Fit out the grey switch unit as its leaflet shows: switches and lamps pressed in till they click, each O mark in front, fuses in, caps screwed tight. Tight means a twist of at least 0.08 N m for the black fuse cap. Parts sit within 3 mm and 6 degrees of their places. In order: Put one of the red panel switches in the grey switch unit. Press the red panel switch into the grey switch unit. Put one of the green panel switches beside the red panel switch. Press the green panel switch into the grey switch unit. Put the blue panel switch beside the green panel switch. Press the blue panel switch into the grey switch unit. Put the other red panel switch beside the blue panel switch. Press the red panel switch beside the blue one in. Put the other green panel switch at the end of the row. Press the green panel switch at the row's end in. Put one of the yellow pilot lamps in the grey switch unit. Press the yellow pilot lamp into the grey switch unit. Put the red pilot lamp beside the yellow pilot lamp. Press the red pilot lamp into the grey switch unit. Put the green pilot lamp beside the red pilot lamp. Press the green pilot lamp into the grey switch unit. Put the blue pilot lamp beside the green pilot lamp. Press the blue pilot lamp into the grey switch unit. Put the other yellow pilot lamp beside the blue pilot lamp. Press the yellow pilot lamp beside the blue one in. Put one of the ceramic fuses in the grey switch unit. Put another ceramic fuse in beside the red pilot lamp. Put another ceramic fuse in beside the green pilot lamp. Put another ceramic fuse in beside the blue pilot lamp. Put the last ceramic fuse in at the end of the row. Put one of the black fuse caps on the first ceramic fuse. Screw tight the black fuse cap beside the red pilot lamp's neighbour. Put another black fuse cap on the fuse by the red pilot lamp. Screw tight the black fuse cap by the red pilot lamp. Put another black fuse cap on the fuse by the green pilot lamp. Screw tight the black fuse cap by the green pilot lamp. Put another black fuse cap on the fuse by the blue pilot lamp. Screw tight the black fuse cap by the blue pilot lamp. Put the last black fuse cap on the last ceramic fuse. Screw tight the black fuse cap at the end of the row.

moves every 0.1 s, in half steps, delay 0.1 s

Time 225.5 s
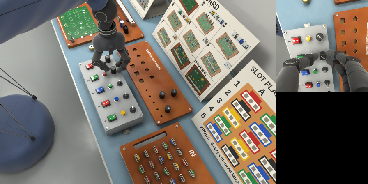C556 R479675399500600500598500520025t500477676i515524678m485524678e429553309

R503470497500498500500t500497501i500499500
R523462487500490500500t500499501e496498496
R545468476500474500500t500501500e494484505
R569480463500450500500e493462522
R584488456500432500500e500464530
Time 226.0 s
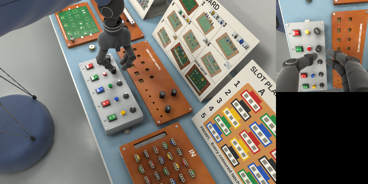C556 R487669396500600500594500533026t500475677i515523678m485523678e427550309

R590492450499426499500
R591496449500426497500
R590496450500424497500
R587498450500424497500
R587502453499426496500
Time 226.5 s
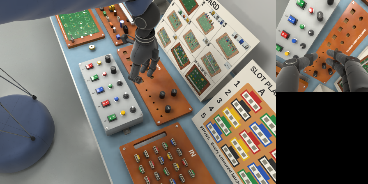C556 R511668382499600500552500586025t500476677i515523678m485523678e428543317

R578512458499434496500
R556522469500454497500e531524526
R532530479499474499500e526532512
R513528491500488497500
R501520499
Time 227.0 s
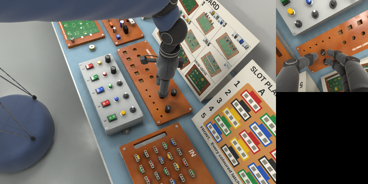C556 R527674374499600500510500599025t500476677i515523678m485523678e434544325

R496512501
R496506501499500499500
R499504501
hold
R497498500
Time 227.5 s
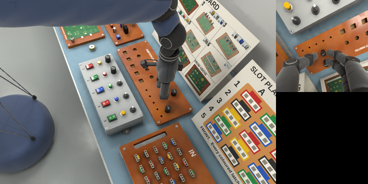C556 R527677374500600500509500600025t500476677i515523678m485523678e435546325

hold
hold
hold
hold
R497502503
R497510503
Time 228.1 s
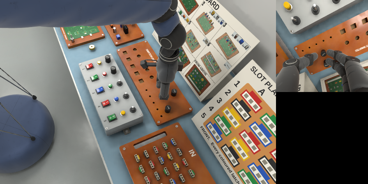C556 R527678374500600500509500600025t500476677i515523678m485523678e435546325

R497516503
R499518501
R499518501
R497514500
R496508501
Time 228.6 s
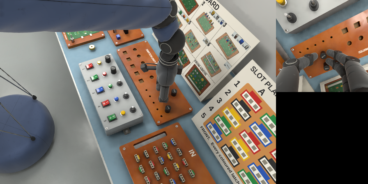C556 R528683374500600500509500600025t500476677i515523678m485523678e437549325

R497502500
hold
hold
Rt500504500i500496500m500496500
Rt500505500i500495500m500495500
Rt500505500i500495500m500495500
